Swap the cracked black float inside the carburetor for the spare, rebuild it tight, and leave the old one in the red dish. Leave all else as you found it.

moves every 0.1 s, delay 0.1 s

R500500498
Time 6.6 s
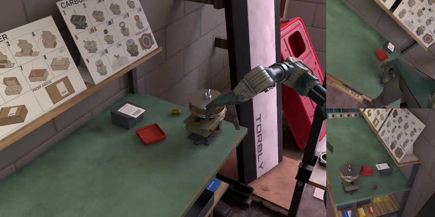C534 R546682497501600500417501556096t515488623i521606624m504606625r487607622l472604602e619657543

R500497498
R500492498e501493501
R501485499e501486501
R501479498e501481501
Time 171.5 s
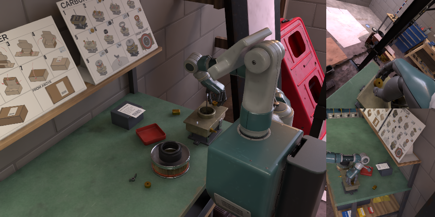C534 R552712578500600500595500470021t516528625i524563626m506563626r490541566l479539560e587650532

R500499499500498500500t500504499i499495499m500498499
R500499499500496500500t501512496i498492497m499496497r500500499l500500498
R500499498501489500500t502519494i498489496m499493496r500500497l500500497
R500499499501479500500t501515496i498490497m500494497l501500497
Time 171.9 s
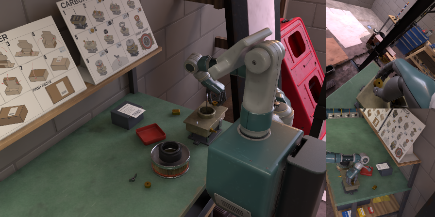C534 R552712578500600500597500475018t516529624i524562626m506561625r490541565l479539559e588649532

R500499499501464500500r500500497l501501497
R500498499501451500500r500500497
R500498499501445500500t501515495i498489496m500493497l500500498
R499499499501444499500t501518495i498488496m499492497r500500497l500500498e539496487
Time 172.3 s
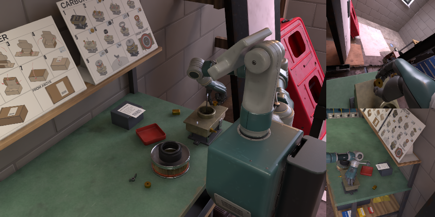C534 R552713578500600500594500533018t515529624i524562626m506561625r490541561l479540555e597649530

R499498499501444499500t502520494l500500498
R499498499501444499500m500492497r500501497l500501498
R500498499501444500500l500501498
R500498499501445500500i498488496
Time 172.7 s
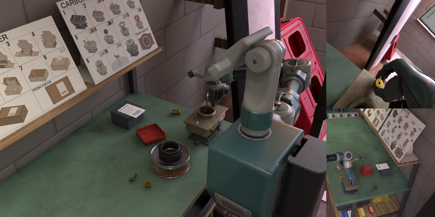C534 R552713578500600500538500593017t515529624i524562626m506561625r491541558l479540553e615648523

R499498499501448500500r499501499l500501499
R499499498501451500500
R500499498501456500500
R500498498501462500500r500501499e509501491
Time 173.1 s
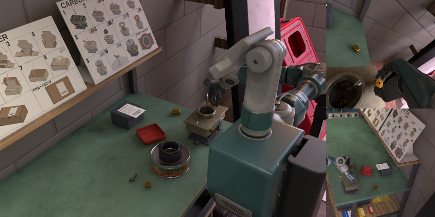C534 R551713578500600500463500593017t515529624i524562626m506561625r490542557l478541551e629647513

R500498499500465500500
R500498499500465500500
R499499498501465500500
R499499498501466500500
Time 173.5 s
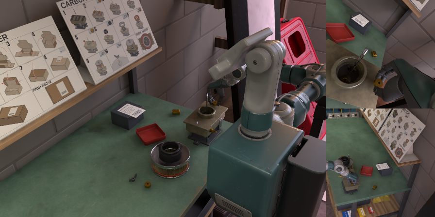C534 R551713578500600500421500561017t516529624i524562626m506561625r490543556l478541551e631647511

R500499498501465500500
R500499498500460499500
R500499498500456499500
R499499498500452499500e465499525
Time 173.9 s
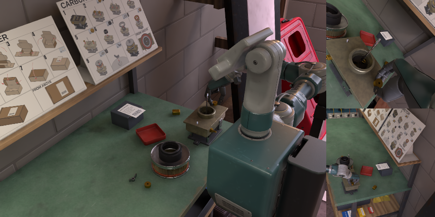C534 R551713578500600500400500509017t516529624i524562626m506561625r490543556l478541551e626648515

R499499498500447499500
R500499498500444499500
R500499498500444499500e441500526
R500499498500443499500
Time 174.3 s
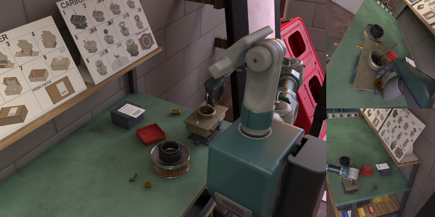C534 R551713578499600501423500436017t516529624i524562626m507560625r490543556l478541551e609648526

R500498498501443499500
R500499497500458499500
R500499498500481498500t499519494i498486495m499492496
R500499498500495498500
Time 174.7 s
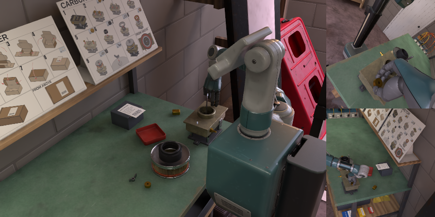C534 R551712578498600500481500402017t517530624i524563626m507561625r490543556l478541551e588649532

hold
Rt498518494i497488496m500493497
R500499498500507499500t499509498i499494499m500497499e500498500
R500498498500519499500t501500500i500501500m501500500
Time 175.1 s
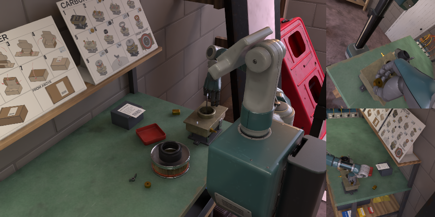C534 R551712578499600500481500402017t517530624i525562626m506560625r490543556l478541551e586649532

R500499498501533500500t500499500m500501500
R501500498500546500500t500499500i499501500m500502500
R502499497500554500500t500499500i500502500m499503500
R502499497500557501500t501498500i500503500m500504500
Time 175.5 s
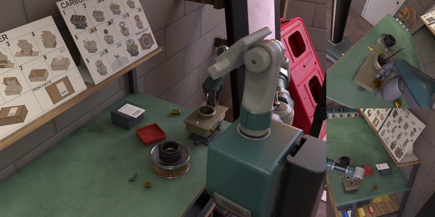C534 R551712579500600500432500426022t516527625i525564627m506562625r490543556l478541551e598648530

R501498497500556501500t500493500i499508499m500508500r500499504l500499503
R501499497500555501500i499506499
R500499498500550501500t499497500r500497505l501497504
R500499498500544501500t499501500r500499505l501499505
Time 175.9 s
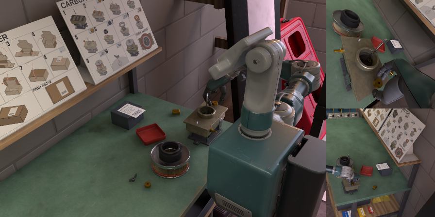C534 R551712578501600500400501500035t516521625i524571626m506570625r490541560l478540554e621648519

R500500498500539501500i500499500r500499505
R500499498501537501500r500501503e514501487
R500499498501536501500r500500502l500500502
R500499498500535501500
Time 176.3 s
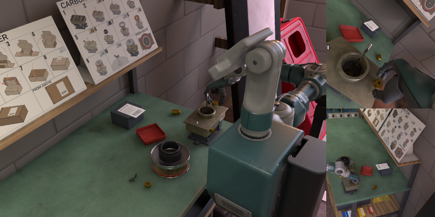C534 R551713578501600500417500555033t516523625i524571625m506571625r490540565l479539558e630648512

R500499499500535501500
R500500499500537501500
R499499499500539501500
R500499499499543500500
